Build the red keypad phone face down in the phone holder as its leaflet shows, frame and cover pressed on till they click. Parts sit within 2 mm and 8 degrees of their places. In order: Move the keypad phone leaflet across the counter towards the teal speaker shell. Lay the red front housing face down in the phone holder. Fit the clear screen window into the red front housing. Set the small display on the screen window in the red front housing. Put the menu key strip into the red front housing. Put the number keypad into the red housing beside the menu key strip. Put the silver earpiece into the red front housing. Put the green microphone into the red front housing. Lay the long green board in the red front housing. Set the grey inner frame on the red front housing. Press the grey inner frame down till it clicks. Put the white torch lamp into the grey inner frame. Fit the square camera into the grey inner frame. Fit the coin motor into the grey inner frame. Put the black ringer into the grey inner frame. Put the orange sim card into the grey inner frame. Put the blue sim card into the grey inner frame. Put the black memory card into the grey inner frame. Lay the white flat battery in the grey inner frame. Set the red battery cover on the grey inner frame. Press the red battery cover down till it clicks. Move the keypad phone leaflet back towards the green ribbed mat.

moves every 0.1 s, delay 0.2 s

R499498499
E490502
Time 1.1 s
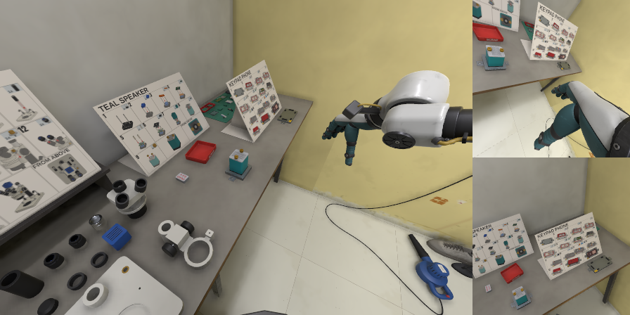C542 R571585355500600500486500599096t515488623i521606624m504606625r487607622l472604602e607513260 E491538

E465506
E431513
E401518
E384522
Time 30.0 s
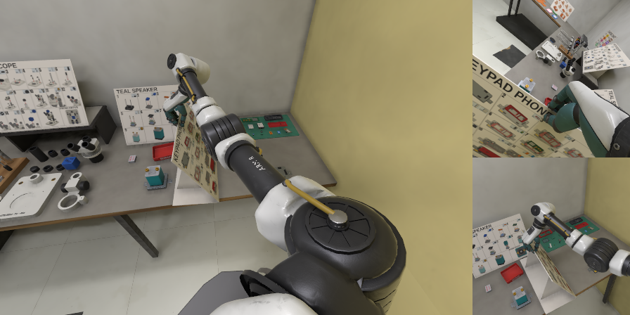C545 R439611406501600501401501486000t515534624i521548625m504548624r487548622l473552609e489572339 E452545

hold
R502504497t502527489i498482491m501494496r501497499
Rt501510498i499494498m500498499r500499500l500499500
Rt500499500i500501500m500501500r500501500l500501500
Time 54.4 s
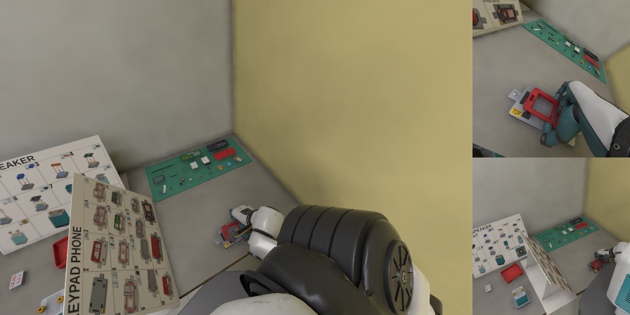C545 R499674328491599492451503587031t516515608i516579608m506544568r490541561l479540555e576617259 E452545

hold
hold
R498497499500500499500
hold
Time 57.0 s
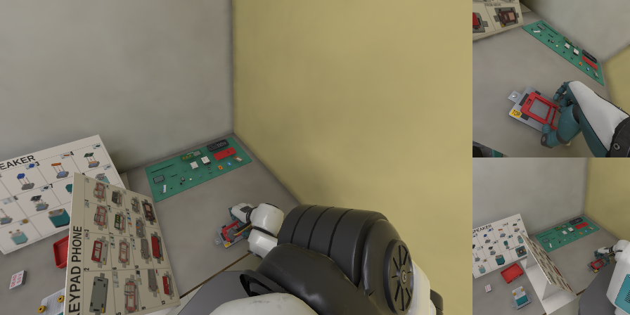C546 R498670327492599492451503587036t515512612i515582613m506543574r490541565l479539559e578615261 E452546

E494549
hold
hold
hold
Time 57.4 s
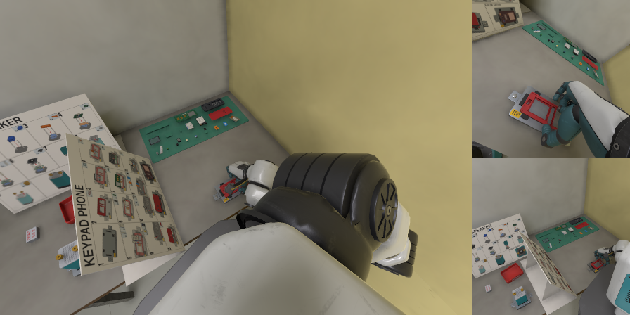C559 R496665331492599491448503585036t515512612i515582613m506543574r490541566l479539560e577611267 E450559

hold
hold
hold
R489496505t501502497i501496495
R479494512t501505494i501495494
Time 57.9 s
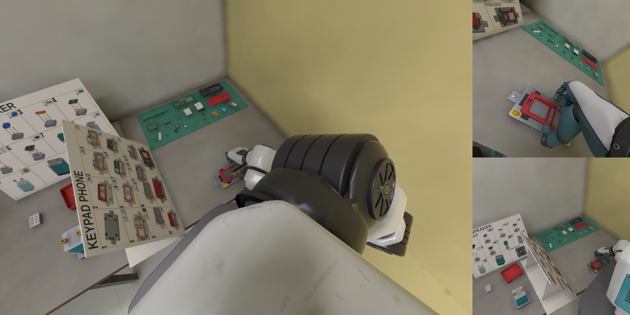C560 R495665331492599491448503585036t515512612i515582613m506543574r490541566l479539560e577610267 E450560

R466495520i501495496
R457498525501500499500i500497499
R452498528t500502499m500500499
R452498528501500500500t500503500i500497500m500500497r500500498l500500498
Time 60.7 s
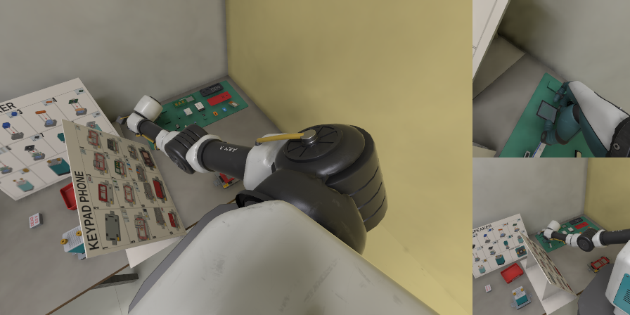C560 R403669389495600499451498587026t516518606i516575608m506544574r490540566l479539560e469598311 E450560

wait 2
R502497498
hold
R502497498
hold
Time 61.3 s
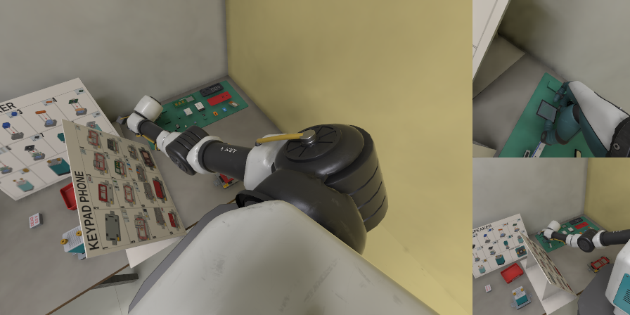C560 R404668389495600499451498587026t516518606i516575608m506544574r490540566l479539560e470599311 E450560

hold
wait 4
R498502497
R496506496
R496504496
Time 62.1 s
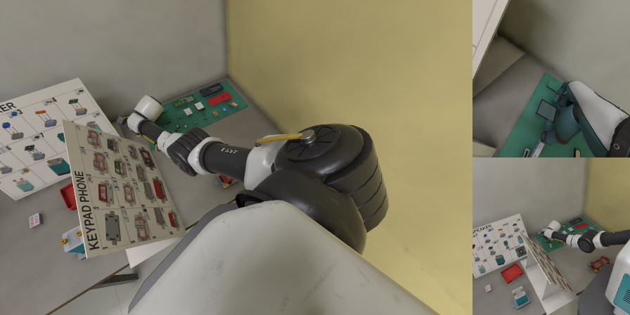C560 R404669389495600499451498587026t516518606i516575608m506544574r490540566l479539560e470599311 E450560

hold
hold
Rt501505500i500495500
hold
Ri501495500
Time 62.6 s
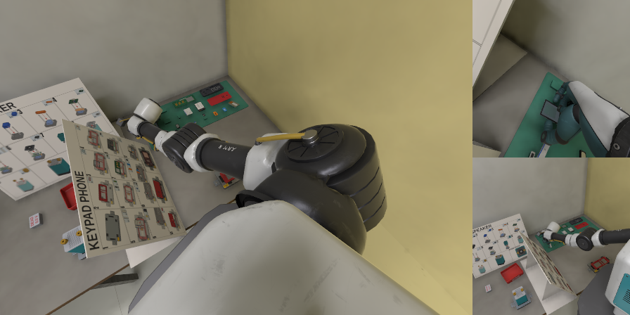C560 R403670388495600499451499587025t516519606i516574608m506544574r490540566l479539560e468596311 E450560

hold
Rt500498500i500499500
Rt500497500m500500499l500500499
Rt500498500i500498500m500500498r500501499l500500498
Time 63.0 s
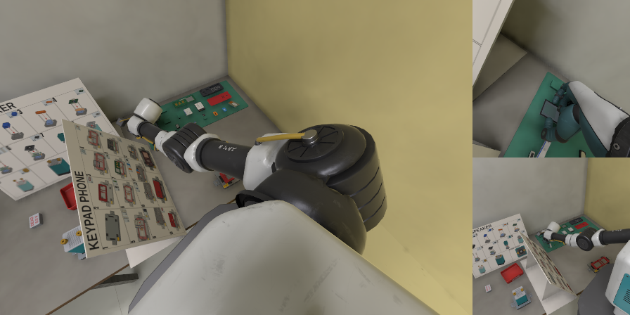C560 R403670388495600499451498587020t517523607i517570608m506544574r490540566l479539560e468596311 E450560

Rr500501498
Rt500501500m500500498
Ri500498500
hold
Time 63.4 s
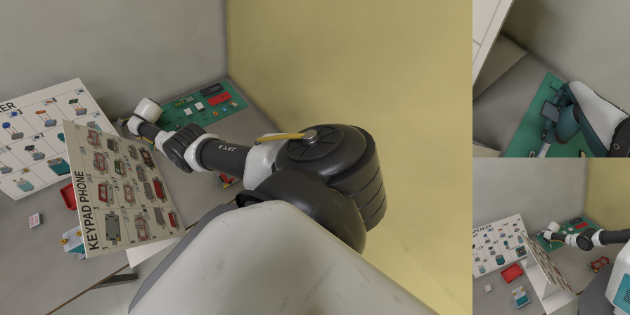C560 R403670388495600499451498587021t517521607i517569608m506544572r490541564l478539558e468596311 E450560

Rt500501499l501501499
R501494498
R501490498
R501488498t500501500i500498499
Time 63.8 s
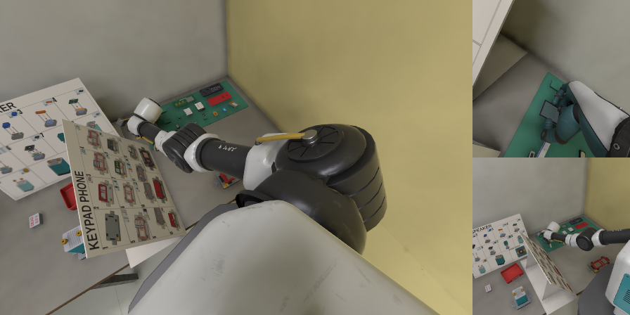C560 R403669388495600499451499587020t517521606i517568608m506544572r490541564l479540557e469597311 E450560

R502488497
R506489495
R511492492
R517495490
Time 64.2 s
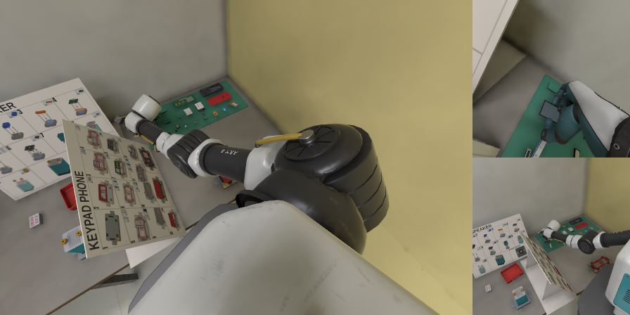C560 R404666387495600499451498587020t517522607i517568608m506544572r490541564l479540557e471602309 E450560

R521497488
R523499486
R524498485
R524498485
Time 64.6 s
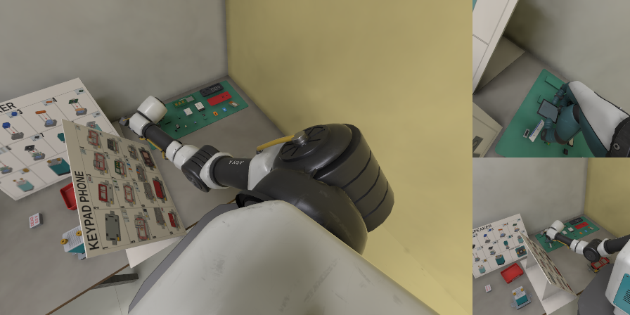C560 R412665383494600499451498587019t517522607i517568608m506544571r490541564l479540557e479612302 E450560

R523498485
R523499485499499500500
R524499485
R524499485
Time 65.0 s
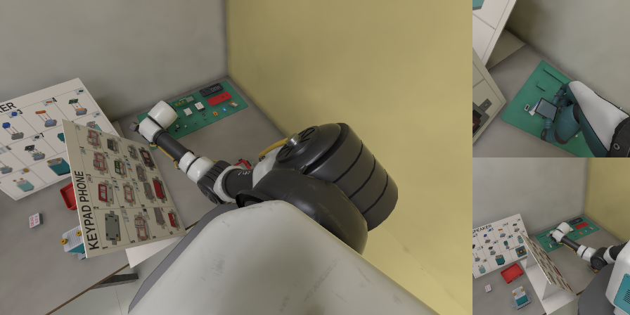C560 R421665377494600499451498587019t517522607i517568608m506544571r490541564l479540557e488620296 E450560

R524498486
R524498486
R523499485
R523499485499500499500
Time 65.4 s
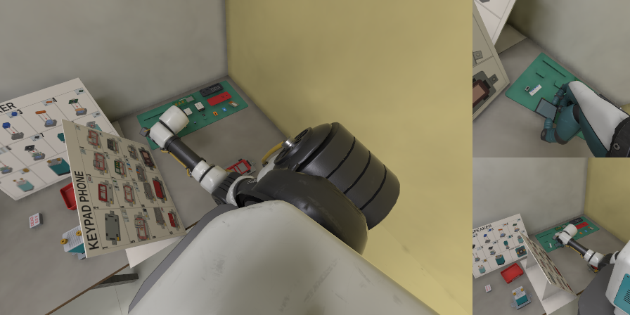C560 R431665371494600498450499587019t517522607i517568608m506544571r490541564l479540557e497626290 E450560

R523499486
R524498486
R524499485
R523499485
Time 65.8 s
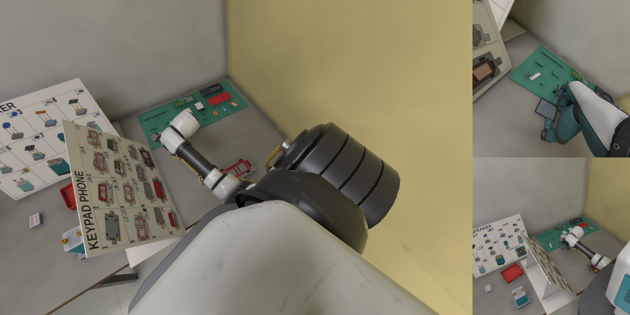C560 R442665365495600498450499587019t517522607i517568608m506544571r490541564l479540557e506629285 E450560

R523499485
R523498485
R523498485
R522499485
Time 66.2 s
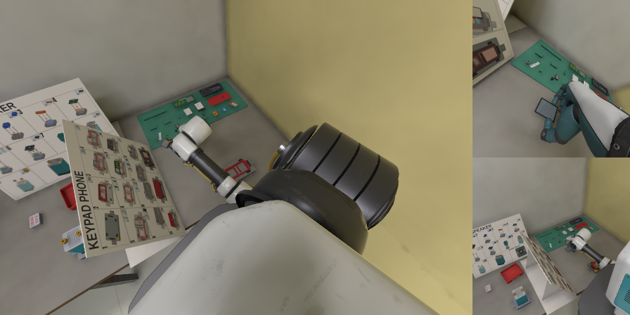C560 R451665360495600498450500587019t517522607i517568608m506544571r490541564l479540557e516631280 E450560

R522499485
R522499484
R522499483
R521499483
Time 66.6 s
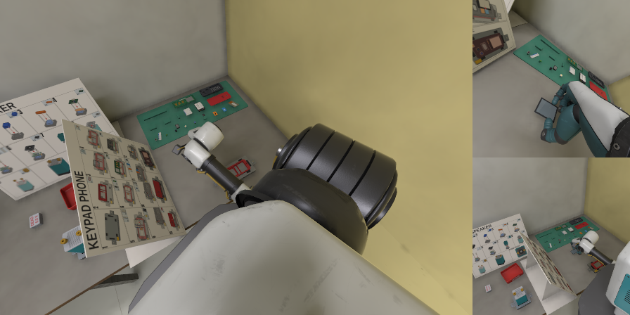C560 R460665353495600498450500587019t517522607i517568608m506544571r490541564l479540557e526632274 E450560

R521499483
R521499483
R520499483
R520499483
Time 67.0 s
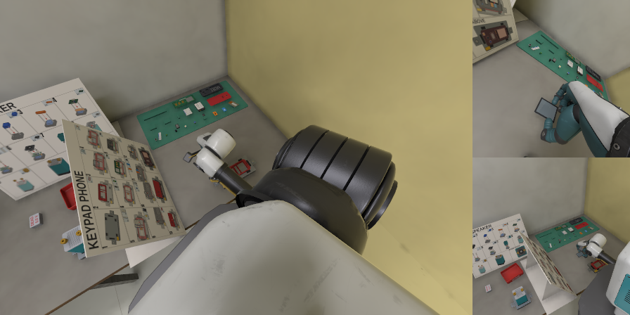C560 R469665346495600498450500587019t517522607i517568608m506544571r490541564l479540557e537630268 E450560

R520499483
R520499483500500501500
R520499482
R521499482
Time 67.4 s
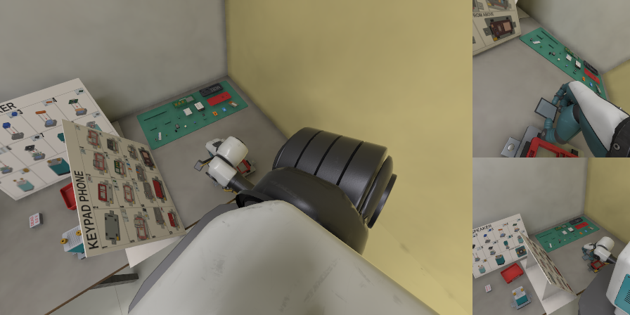C560 R478665339494600498450499587019t517522607i517568608m506544571r490541564l479540557e547627262 E450560

R520499483
R520500484
R518500484
R514501487
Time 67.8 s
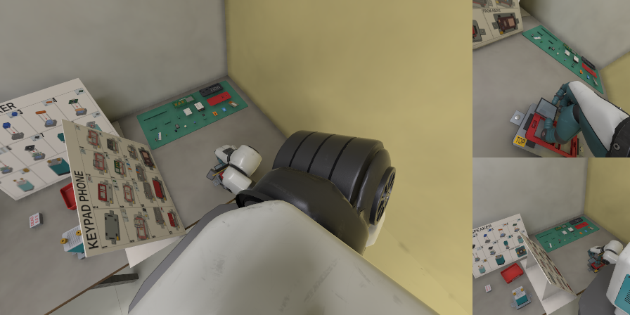C560 R487665332494600498450499587019t517522607i517568608m506544571r490541564l479540557e558622256 E450560

R508502492
R503503496
R500502499
R499501500
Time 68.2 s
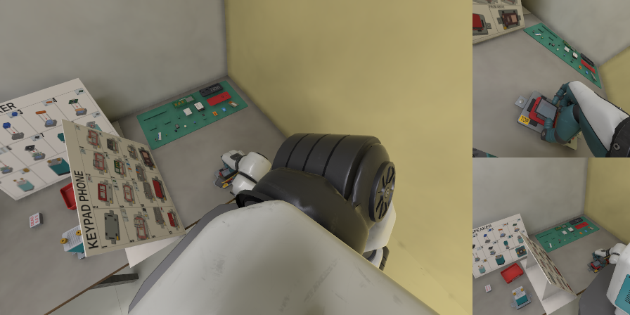C560 R491666329494600498450499587019t517522607i517568608m506544571r490541564l479540557e563618253 E450560

hold
hold
hold
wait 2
R497500500
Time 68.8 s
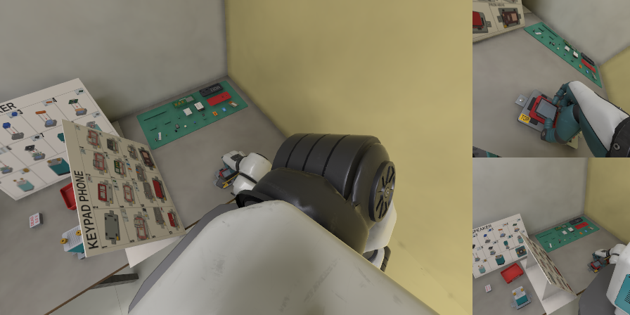C560 R491666329494600498450499587019t517522607i517568608m506544571r490541564l479540557e564618253 E450560

R496500501
hold
hold
hold
hold
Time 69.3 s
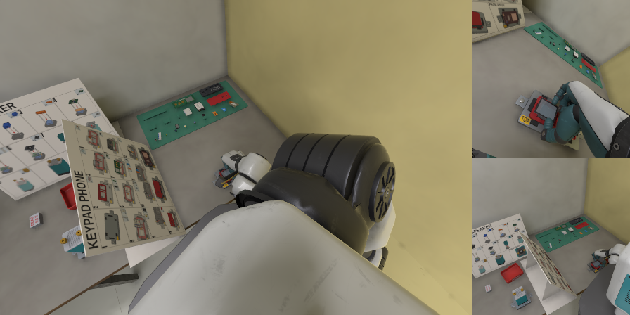C560 R491666329494600498450499587019t517522607i517568608m506544571r490541564l479540557e563618253 E450560

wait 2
R500501500500498502500
R500503499500497503500
R500504499
R499502500500500501500
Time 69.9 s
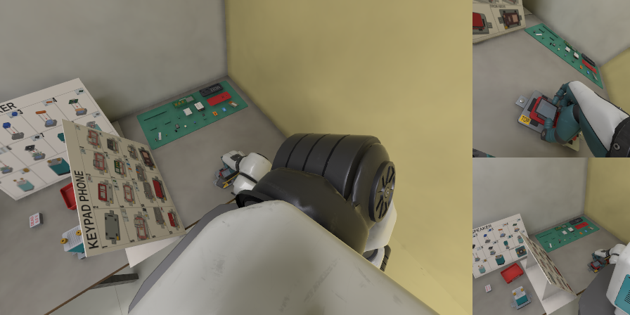C560 R491667329491600497448498585019t517522607i517568608m506544571r490541564l479540557e566617254 E450560

R498501500
hold
hold
R499499500
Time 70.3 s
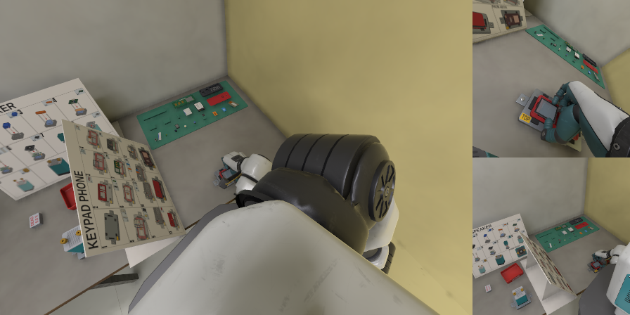C560 R491668329491600498448497586019t517522607i517568608m506544571r490541564l479540557e566617254 E450560

hold
hold
Ri500499499
Ri500499500
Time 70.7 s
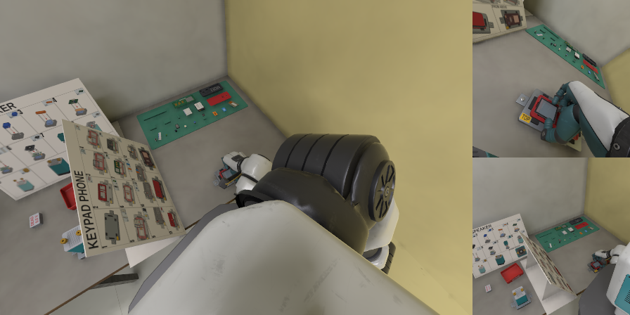C560 R491668329491600498448497586019t517522607i517568608m506544571r490541564l479540557e566617254 E450560

Rt500499500i500501500
Rt500496500i500503500
Rt498496500i499504500
Rt500498500
R498498500
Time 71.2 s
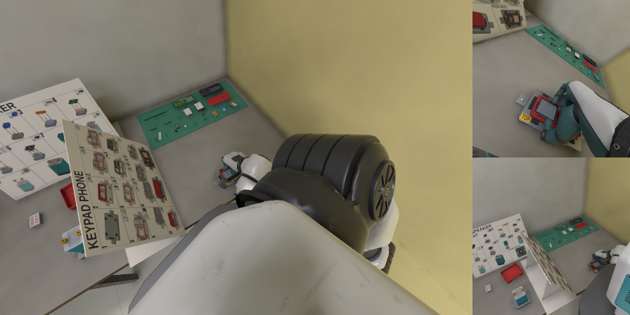C560 R491668329491600498448497586024t516519606i517571608m506544571r490541564l479540557e566617254 E450560

R498493500
R499488500t500501500i500502500m500500501r500500501l500500501
R499490499m500500502
Rt500501500r500500502l500500502
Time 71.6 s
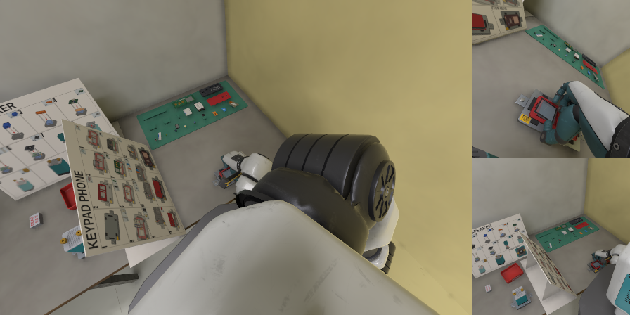C560 R491666329491600498448497586025t517519606i516573608m506544572r490541564l479540557e567616255 E450560

hold
Rm500500501l500499501
R499498500t499495502i499506502
R501490497t499490511i498514515
R503484492499500499500t499485517i499517517
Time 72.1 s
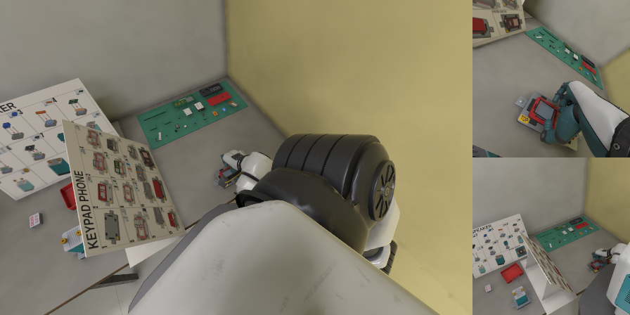C560 R491665329491600498448497586025t517519607i516574608m506543574r490541566l479539559e567616255 E450560

R506487486499500497500t500486514
R507494483499500497500t502491506i501504503
R505498488t500498501
R501499496500499499500t500499500
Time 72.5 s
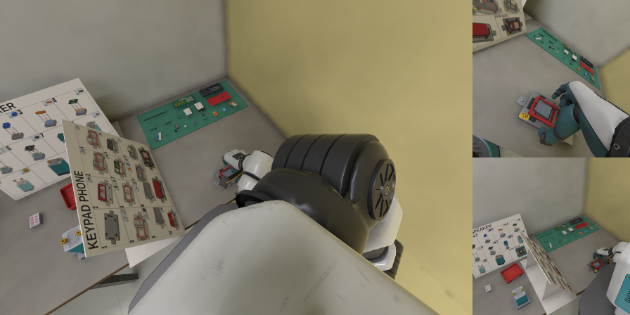C560 R493661325493600497448499586051t516502624i515593625m506543574r490541566l479539559e568614250 E450560

Rt499499500
Rt499499500
hold
R498499499
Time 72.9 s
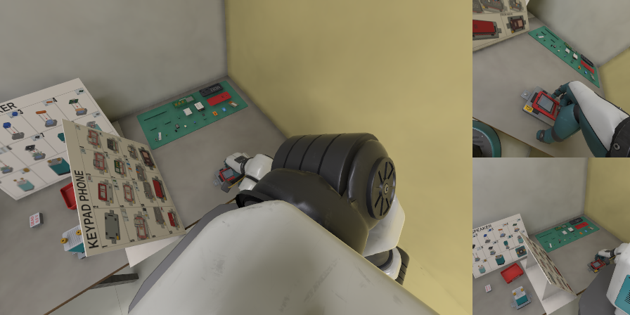C560 R495661323494600496448500585053t516501624i515593626m506543574r490541566l479539559e569614250 E450560

hold
hold
hold
hold
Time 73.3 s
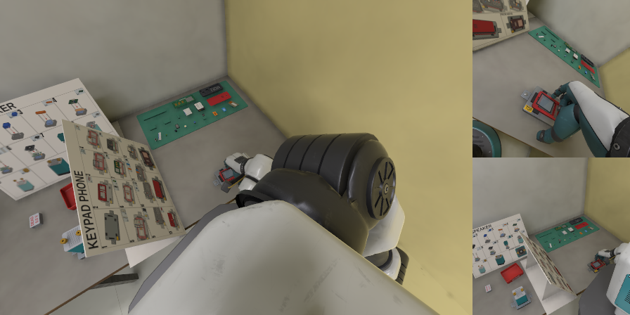C560 R494661323494600496448500585053t515501624i515593626m506543574r490541566l479539559e568614249 E450560

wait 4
R498504499
R498508499
R498508499
R498505500
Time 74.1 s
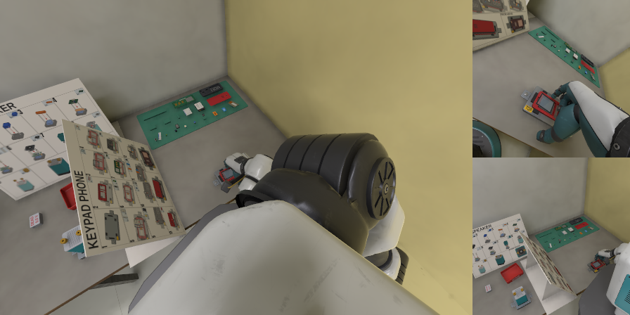C560 R494662323494600496448500585053t515501624i515593626m506543574r490541566l479539559e567614248 E450560

R498502500
hold
R499499499
R499499498
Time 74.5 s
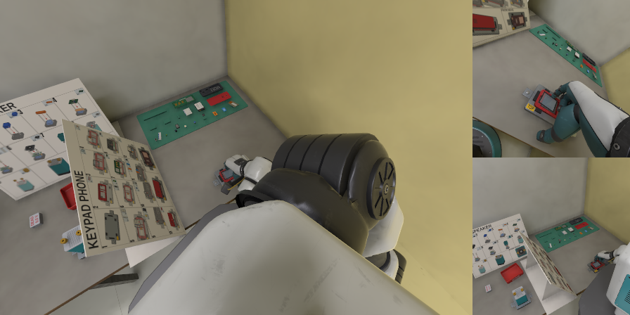C560 R494664323494600496448500585053t515501624i515593626m506543574r490541566l479539559e567614248 E450560

hold
R499499498
R499499498
R499499498
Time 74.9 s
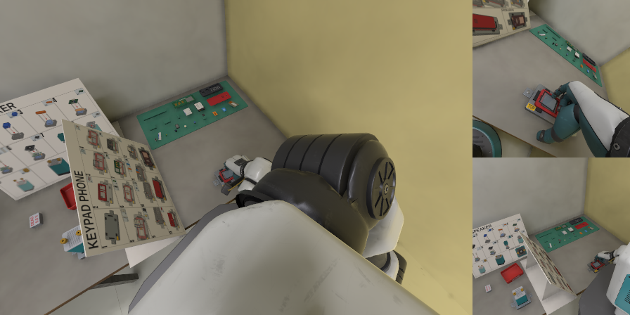C560 R494664322494600496448500585053t515501624i515594625m506543574r490541566l479539559e567614247 E450560

hold
R498499498
hold
R499498500
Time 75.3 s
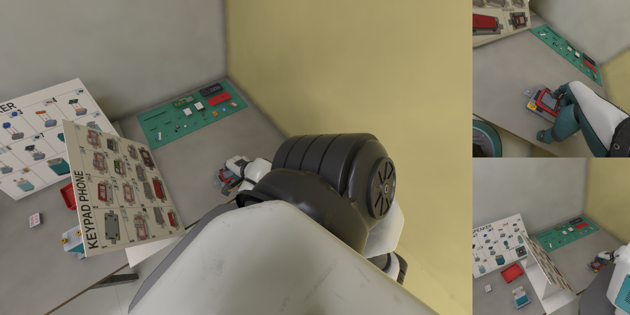C560 R494664322494600496448500585053t515501624i515593626m506543574r490541566l479539559e566614246 E450560

R502492502
R504487503
R502490502
hold
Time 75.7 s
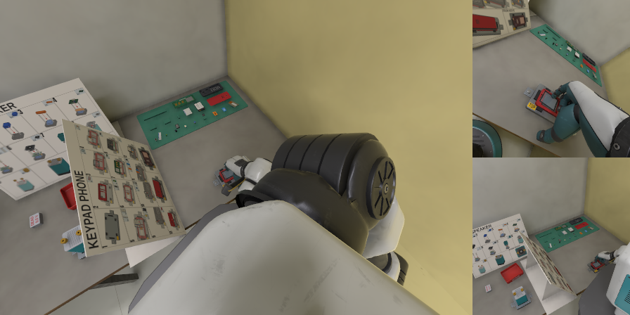C560 R495662322494600496448500585053t515501624i515593626m506543574r490541566l479539559e570612249 E450560

R498498500
hold
hold
hold
